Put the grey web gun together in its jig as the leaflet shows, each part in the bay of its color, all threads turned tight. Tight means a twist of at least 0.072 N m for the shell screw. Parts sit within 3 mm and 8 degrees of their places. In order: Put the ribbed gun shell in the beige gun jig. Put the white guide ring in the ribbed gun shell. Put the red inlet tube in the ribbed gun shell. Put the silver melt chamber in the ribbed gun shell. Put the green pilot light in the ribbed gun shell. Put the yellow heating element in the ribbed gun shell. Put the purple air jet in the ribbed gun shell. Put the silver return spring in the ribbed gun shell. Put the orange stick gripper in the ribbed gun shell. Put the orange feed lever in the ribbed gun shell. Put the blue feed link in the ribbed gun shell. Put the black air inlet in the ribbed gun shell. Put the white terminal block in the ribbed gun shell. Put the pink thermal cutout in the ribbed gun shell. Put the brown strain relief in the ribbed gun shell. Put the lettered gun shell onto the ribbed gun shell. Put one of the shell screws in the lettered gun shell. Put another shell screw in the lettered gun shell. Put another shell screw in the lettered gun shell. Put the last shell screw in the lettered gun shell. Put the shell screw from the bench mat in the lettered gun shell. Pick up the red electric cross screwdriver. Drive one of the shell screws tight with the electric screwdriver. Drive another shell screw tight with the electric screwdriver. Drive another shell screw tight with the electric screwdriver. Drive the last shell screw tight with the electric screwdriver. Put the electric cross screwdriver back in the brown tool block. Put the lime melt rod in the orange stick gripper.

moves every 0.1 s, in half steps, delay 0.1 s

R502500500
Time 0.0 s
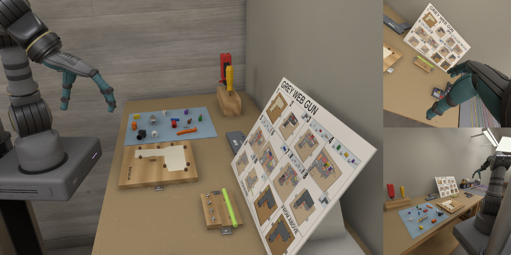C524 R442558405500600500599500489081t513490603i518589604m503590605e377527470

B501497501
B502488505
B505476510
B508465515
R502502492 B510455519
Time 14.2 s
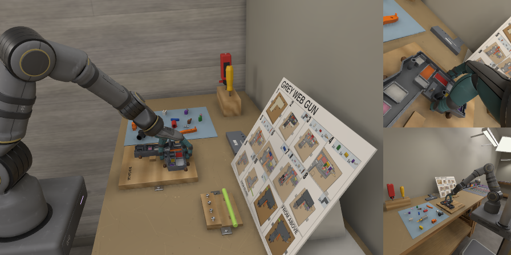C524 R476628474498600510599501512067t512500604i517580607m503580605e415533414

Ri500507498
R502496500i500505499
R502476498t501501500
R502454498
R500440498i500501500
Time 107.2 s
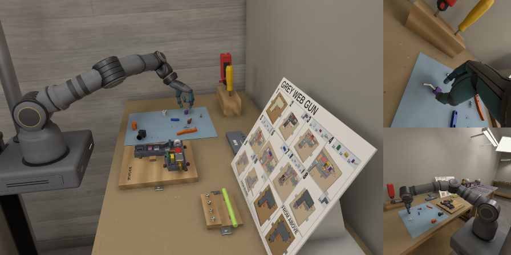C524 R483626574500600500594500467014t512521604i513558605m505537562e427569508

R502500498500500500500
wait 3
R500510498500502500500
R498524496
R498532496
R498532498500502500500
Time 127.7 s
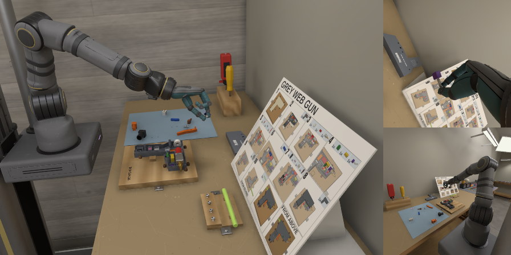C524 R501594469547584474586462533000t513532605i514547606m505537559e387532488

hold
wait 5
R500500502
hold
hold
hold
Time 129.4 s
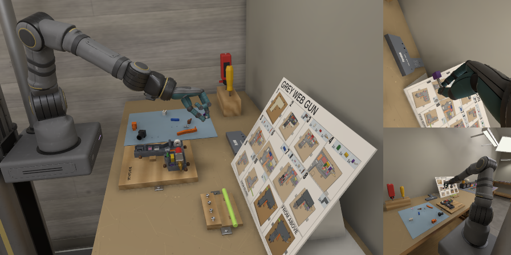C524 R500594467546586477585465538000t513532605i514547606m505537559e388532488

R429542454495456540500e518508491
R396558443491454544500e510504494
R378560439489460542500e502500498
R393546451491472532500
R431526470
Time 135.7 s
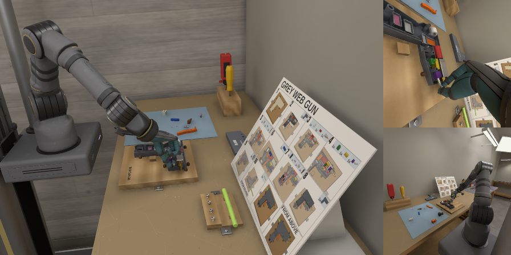C524 R476623455517597483577498564000t513532605i514547606m505537559e394537481

R512510494523500531500
R510512492523500531500
R508512492517500526500
R506510494511500518500
hold
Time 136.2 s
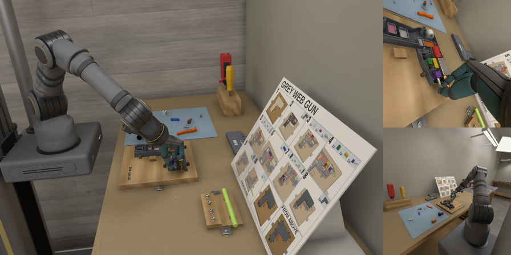C524 R477625454497600498576504564000t513532605i514547606m505537559e403544477

hold
hold
hold
R500490502494500492500
R498480504484500482500
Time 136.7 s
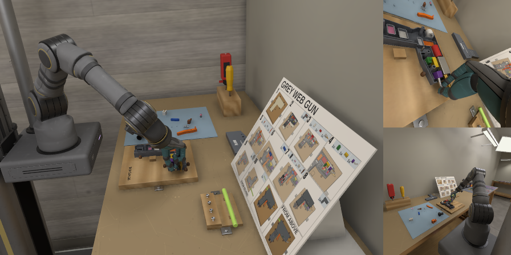C524 R477626454493600500576505565000t513532605i514547606m505537559e404546476

R494472506467500467500
R492472508457500455500
R492482508463500465500
R494490504477500481500
hold
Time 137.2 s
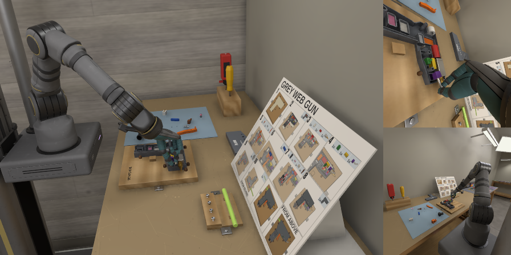C524 R477622455514597479577502564000t513532605i514547606m505537559e395537483

R500500500
R500500500
hold
R500500500504502498500
R500504500510504494500
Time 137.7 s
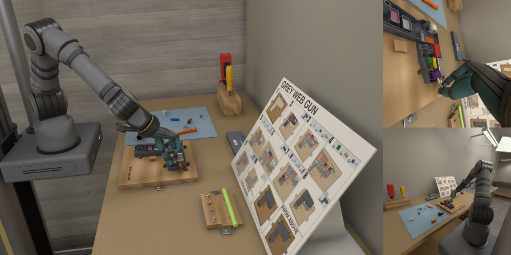C524 R476621455517596476577502564000t513532605i514547606m505537559e394535484

R498506500512506494500
R498508500510504496500
R500508500
R502508500
R502506500
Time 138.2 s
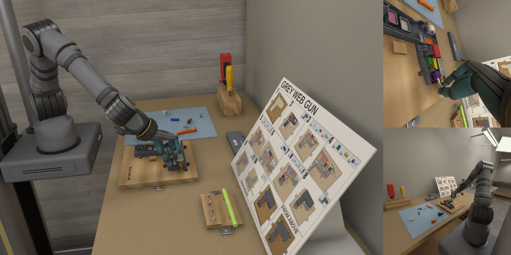C524 R476623455519596481579496562000t513532605i514547606m505537559e393536482

R500504500
R498502502
R496502504
hold
R498502502502500504500
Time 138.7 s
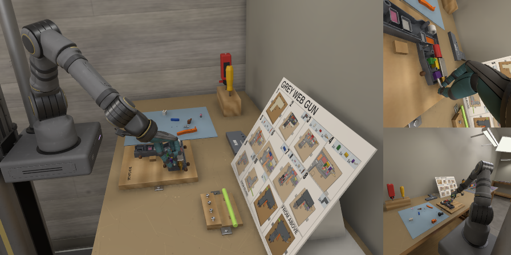C524 R476624455520596481579496562000t513532605i514547606m505537559e393536482

R502502500508500512500
R506506498517500522500
R510510496523500529500
R510514494525500533500
R510512494521500529500
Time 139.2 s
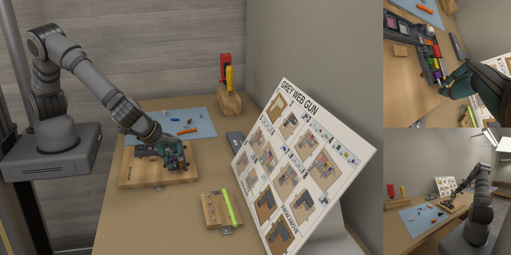C524 R476625455508599491579500562000t513532605i514547606m505537559e397539480

R506510494515500522500
R504506496
R502504498504500506500
hold
hold
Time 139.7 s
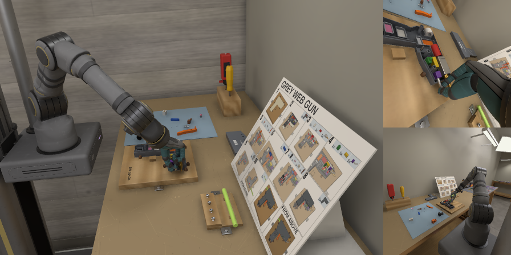C524 R477627454496600499578504562000t513532605i514547606m505537559e403544477

hold
Rt501503499i500497499
Rt500501500i500499500
Rt500499500i500501500
Rt500498500i500501500
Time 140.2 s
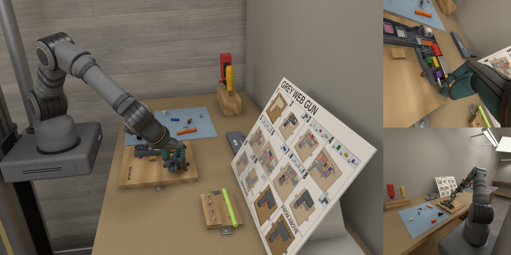C524 R477627454495600500578504562000t513531605i514548606m505537559e403544477

Rt500498500i500502500
Rt500497500i500503500
Rt500496500i500505500
Rt500497500i499505500
Ri499505500
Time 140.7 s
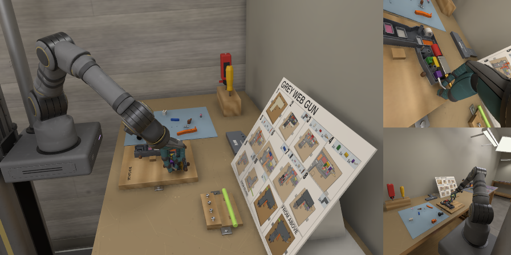C524 R477627454495600500578504562003t513528605i514550605m505537559e403544477

hold
R502496500i499505500
R504480502
R504460502i499505501
R502448502i500504501
R500448500i500501501m500500501
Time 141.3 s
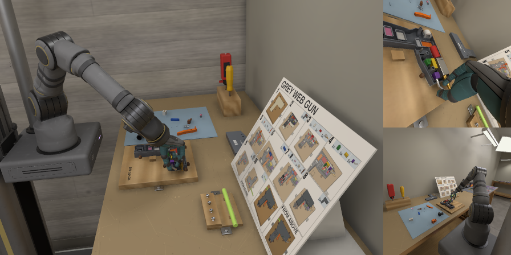C524 R477624455495600500578504562006t513527605i513554605m505537559e403544477

R500464498i500498500m500500502
Ri500497500
Rm500500502
Ri500498500
hold
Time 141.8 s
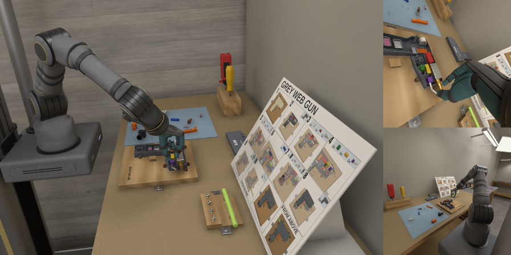C524 R477617454495600499578504562006t513526605i513553606m505536561e401542479

hold
Rt500499500i500502500
Rt500492501i499511501
Rt500479502i499524501
Rt500469500i500531499
Rt500471497i500526497
hold
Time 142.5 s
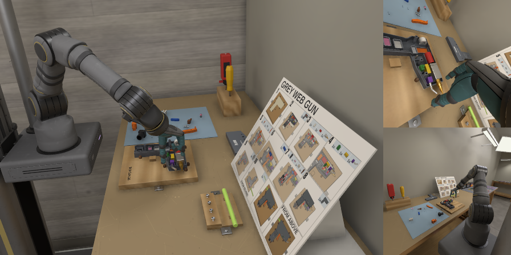C524 R477617454495600500578504562035t513508607i512575607m505536562e401542479

hold
hold
hold
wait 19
R503494528500492500500t500509500i500491499
R506490558500484498500t500513496i500485492
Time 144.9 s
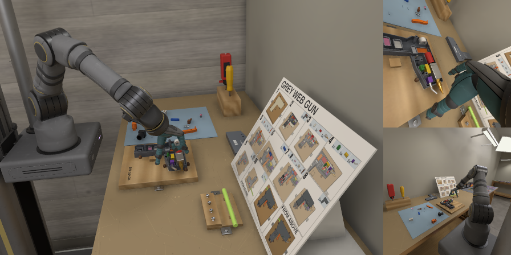C524 R477617454495600500578504562060t513490603i513589604m505536562e401542479

R511484596500474498500t500515489i500484488
R513480622500466498500t500513488i500489489
R516480638500462498500t500511491i501490494
R516482646500460498500t501511496i502490498
R514488648502458498500t501509498i501490499
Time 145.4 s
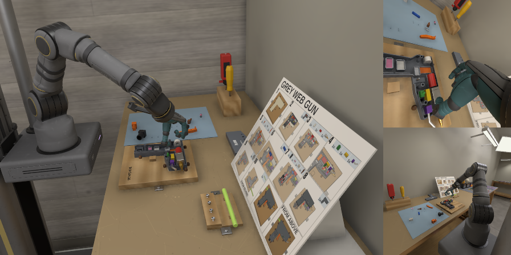C524 R479614473497600499566503575029t513510592i513567592m505536562e401538485

R514492648502458498500t501510499i500495500
R514500648502458498500i501495500
R516508646502458498500t499497500i500499500
R514516646502458500500i500498500
R514522646502458500500t501500500
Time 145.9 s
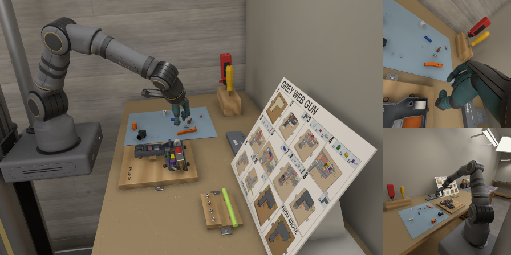C524 R482613504499600498541502591013t514521591i514557592m505536562e404537492

R514524644502460498500t501503500
R514530636504462498500t501504500i500499500
R513540610504470498500t500500499i500498499
R508552578502478500500t500500499m500500499
R505560544i500499500m500500501
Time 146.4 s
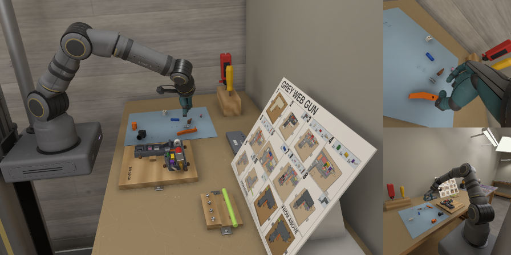C524 R486619533500600500513501599013t514521591i514556591m505536562e414542497

R503560520t500501500i500499500m500500499
R500542504m500500499
R500522500t500501500m500500498
Ri500501500m500500501
Rt500502500
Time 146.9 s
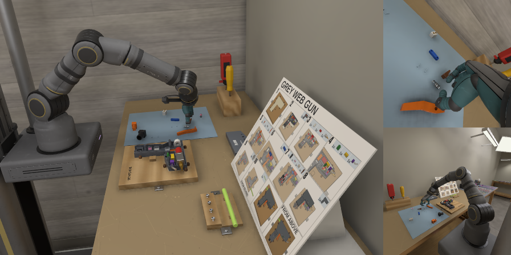C524 R486629539499600500508500600011t514521590i515555591m505536561e419547498

hold
hold
R492512506
R484524512
R484536512500500498500
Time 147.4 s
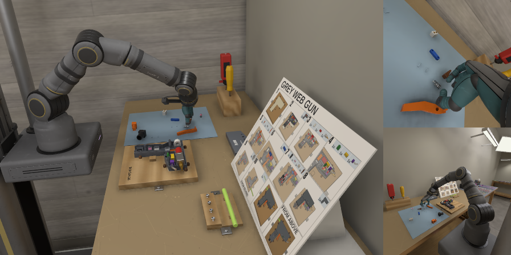C524 R486630539499600500508500600010t514523590i515556591m505536562e419547498

R490538506
R498528502
hold
Rt500504500i500497501
hold
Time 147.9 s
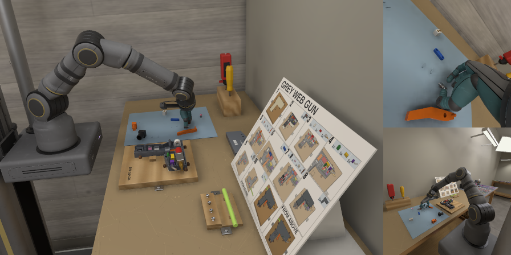C524 R484634541501600501509499600010t514523590i515555590m505536562e420548497

Rt500504500
Ri500497501
Rt500502500i500496500
Ri500496500
Rt500502500i500496500
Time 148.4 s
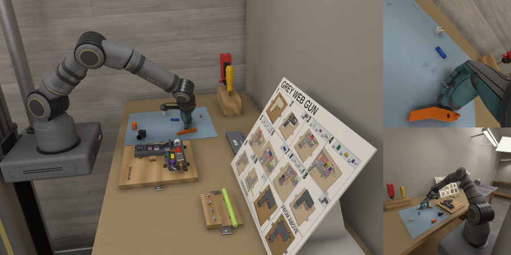C524 R484636541500600500508500600003t514528590i515551591m505536562e420549497

Rt500501500i500500501
Rt500500499i500499499
Rt501502498i501497498m500500497
hold
Rt501503499i501496499
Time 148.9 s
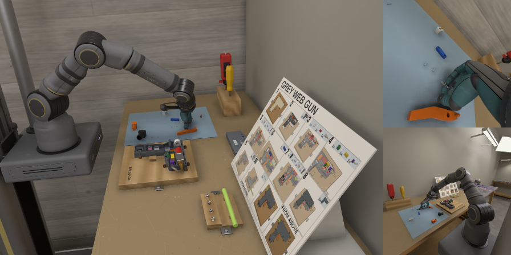C524 R484636540500600500508500600001t514528590i515549591m505536562e420549497

Rt500503499i500497499m500500497
hold
Rt500504499m500500497
Rm500500497
R500496498
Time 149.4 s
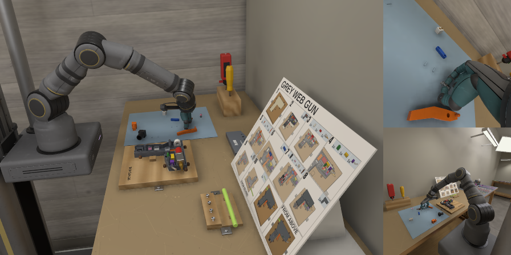C524 R484636541500600500508500600001t515529590i515548591m506537557e420549497

R500474498
R500450498
R498430494500504500500
R495422482500512498500
R487430450500534496500
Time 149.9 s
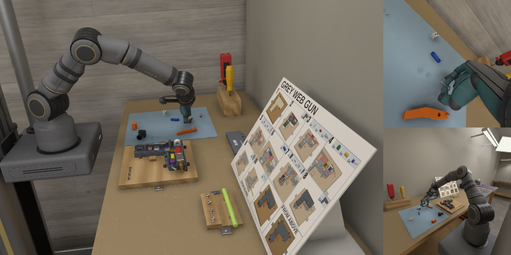C524 R484628540501600500510500600000t515529590i515548591m506537555e418546498

R480444415498558492500
R471458383496578488500
R466470367494590486500
R464482359492596488500
R466494357490600490500
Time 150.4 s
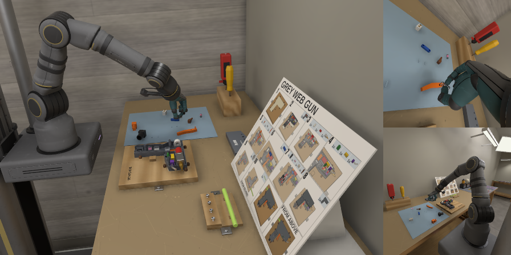C524 R480618523506600497548500588000t515530590i515548591m506537555e399533498

R466508357488600490500
R468520361486598492500
R468526371486588494500
R475528389488578496500
R484532422492554498500
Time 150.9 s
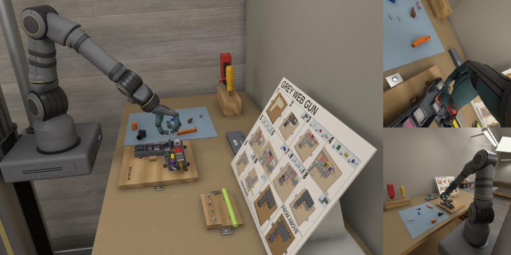C524 R473620493506598484593501536000t515530590i515548591m506537555e385528504

R493536456494530498500
R497528482
hold
hold
R500502500
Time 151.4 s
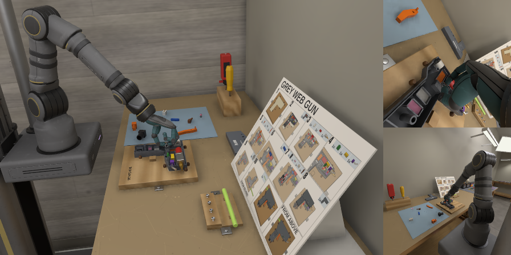C524 R470625483502598479599500512000t515530590i515548591m506537555e386528503

hold
hold
hold
R502504500
R502510500
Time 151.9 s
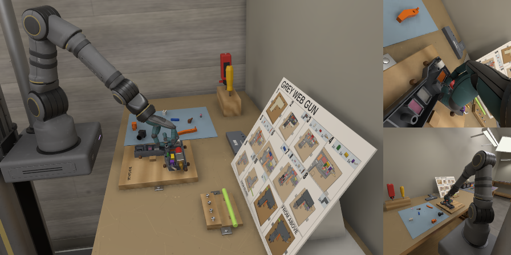C524 R470626483502598479599500512000t515530590i515548591m506537555e386528503

R502512498
R500512500
hold
hold
R502502502
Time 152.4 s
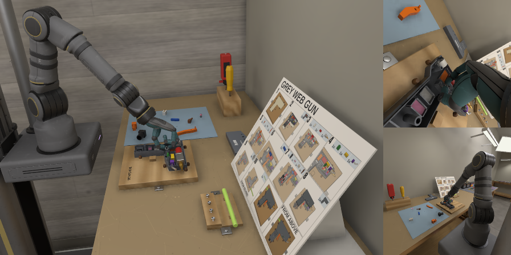C524 R470628483502598478599500512000t515530590i515548591m506537555e387528501

hold
R500502502
hold
R500500500
hold
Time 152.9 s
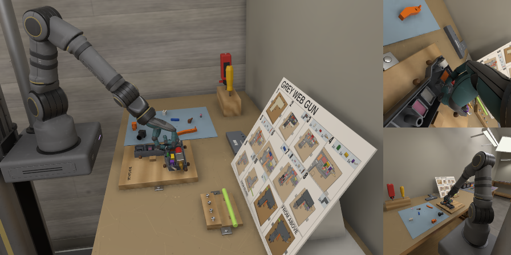C524 R470628483502598478599500512000t515530590i515548591m506537555e387529501

hold
hold
Rt500501499i500498499
Rt500501500i500499500
Rt500499500i500501500
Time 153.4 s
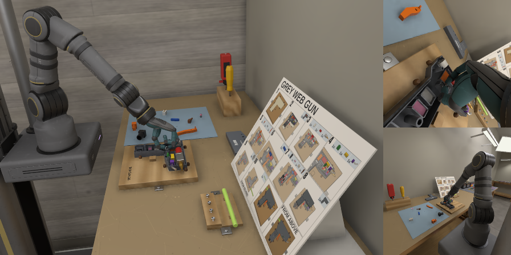C524 R470628483502598479599500512000t515529590i515548591m506537555e387529501

Rt500498500i500502500
Rt500497500i500503500
Rt500497500i500503500
Ri499503500
Ri499503500m500500504
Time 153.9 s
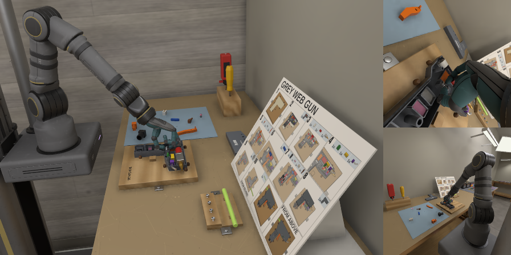C524 R470628483502598479599500512004t515527590i515551591m506537555e387529501

Rm500500505
Rm500500505
R500488500m500500504
R502466500
R502446500
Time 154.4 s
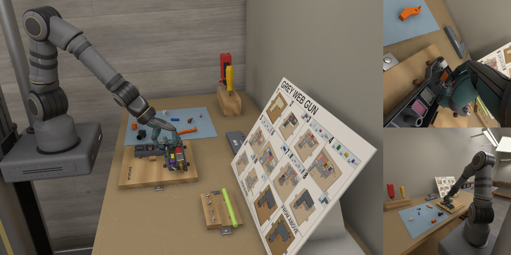C524 R470627484502598479599500512007t515525590i515554591m506536561e387528502

R500438498m500500501
R500448498
R500468498
hold
hold
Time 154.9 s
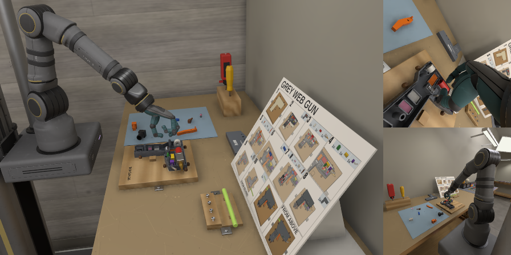C524 R470617483502598479599500512007t515525590i515554591m506536562e381527506

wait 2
Rt500497504i499504505
Rt500488511i498514512
Rt501474514i498527513
Rt500472510i499527507
Rt499476502i501520500
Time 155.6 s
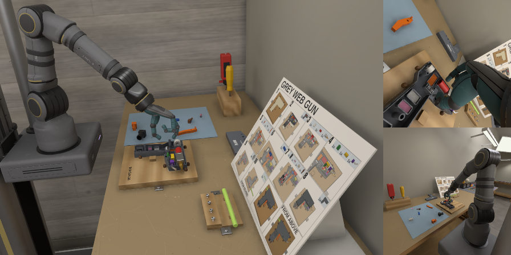C524 R470617483502598478599500512026t515514601i512569604m506536562e381527507

Rt498487498i501509498
hold
hold
hold
hold
hold
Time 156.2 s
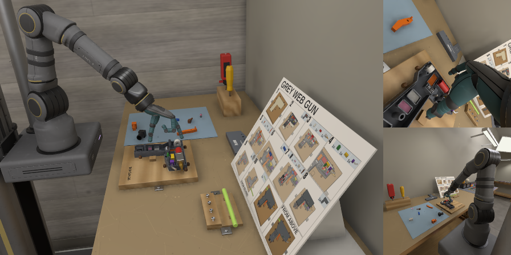C524 R470617483502598478599500512060t513490603i513589604m506536562e381527507

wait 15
R490498512502480502500t500505501i500495501
R481494527504454502500t500513502i500487502
R469488545506424502500t500517501i500483501
R464484559508404502500t500514501i500485501
R458482565508392502500t500512500i500488500
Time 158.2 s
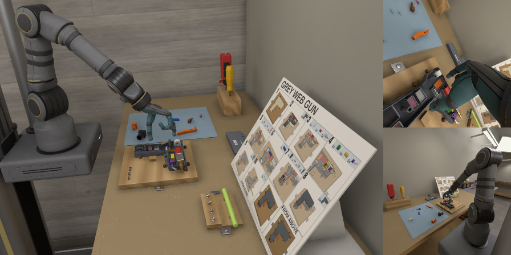C524 R466616489506598482592502538039t513503605i513574605m506536562e380527507

R456482567508386504500t500512500i500488500
R454484567506384506500t500514500i500488500
R454488567504384506500t500503500i500498500
R454492567504384508500t500507499i500495499m500500498
R454496567502384510500t500501500i500497500m500501500
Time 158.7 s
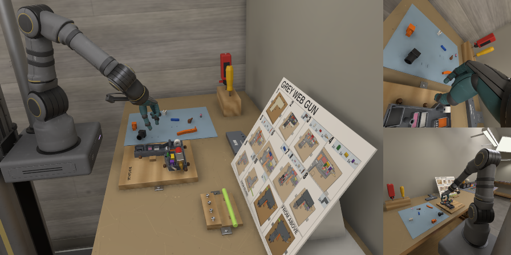C524 R458613503514599494535500593018t513517605i513561605m506536562e381527506

R454500569500384510500t500504500m500500501
R454502569498386510500i500498500m500500501
R454506569498386510500t500507498i501493498m500500498
R456510569496386508500t500501500i500498500m499500500
R456514569496386508500i499501500m500500501
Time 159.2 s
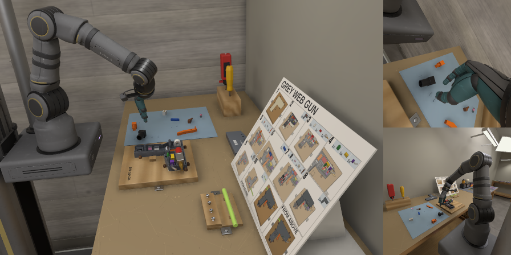C524 R448613518508600503454500589009t513524604i514554604m506537561e390529504

R456518569494386506500i499503501
R456520571494386506500
R456520569492388504500
R458524567492392502500
R462530561494402500500
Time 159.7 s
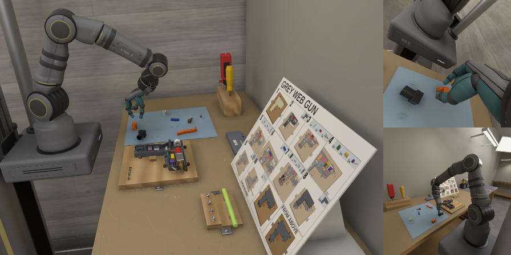C524 R438617533501600502404500526012t513522605i513557605m506536562e399532507

R473542545496430500500
R485550524498460500500
R494540510
R498522502
hold
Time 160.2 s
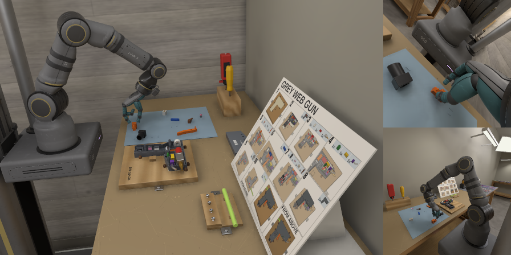C524 R434626541500600500401500487012t513522605i513557605m506536562e405535512

R500500498500500500500
R500500498
hold
R500506498
R500518498
R502528498
R502532500
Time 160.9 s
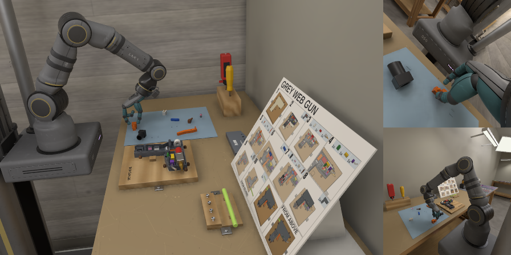C524 R433627540500600500401500486012t513522605i513557605m506536562e406535512

R500526500
hold
R500506498
hold
Rt500504500i500497500
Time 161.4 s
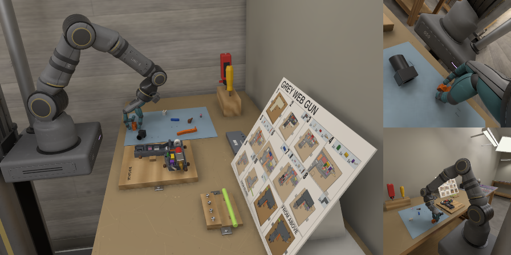C524 R433632541500600500401500487012t513522605i513557605m506536562e408537512

Rt499506500i500495500
Ri500494500
Rt500505500i501494500
Rt500505500i501494500
Rt500505500i501494500
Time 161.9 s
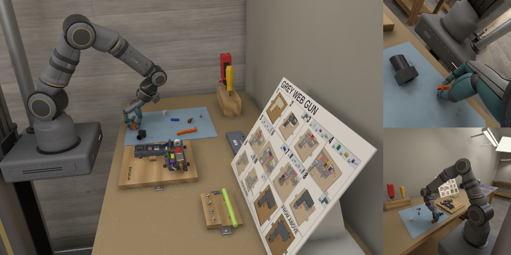C524 R433632540500600500401500487004t512527605i513551606m506536562e409537512

Rt500504498i500496498m500500499
Rt501508497i501492497m500500498
Ri501492496m500500497
Rt501509497i501491497
Rm500500497
